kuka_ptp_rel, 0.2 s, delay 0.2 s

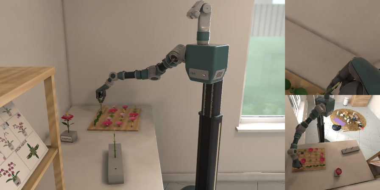R joints -27 54 48 58 73 -50 -10, 276 -756 115, 15 14 -98, 69 -72 0, 0, tips 15 37 124, 17 52 125, 6 44 70, -10 40 62, -21 40 56. Torso joints 817. Base. Camera 1376 856 727, -67 -69 -28, -72 69 0

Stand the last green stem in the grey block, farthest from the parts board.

PTP_REL {A1 -0.96, A2 0.05, A3 0.87, A4 1.26, A5 -0.33, A6 -0.56, A7 1.03}
GRIP(0.6)
SET_thumb({thumb_x 0.0, thumb_y -1.0, thumb_z 0.1})
SET_middle({middle_x 0.0, middle_y 0.0, middle_z -1.0})
SET_little({little_x -0.2, little_y 1.0, little_z -0.9})
